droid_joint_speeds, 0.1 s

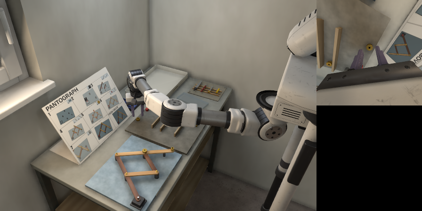R joints -31 96 97 72 82 85 14, 861 -44 61, -1 0 -100, 80 60 0, 36. Torso joints 601. Camera 227 890 928, 39 -71 -59, -87 -48 1

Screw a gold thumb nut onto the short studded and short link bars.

[0.01, -0.01, 0.02, 0.00, 0.02, -0.02, -0.05, 0.68, 0.000]
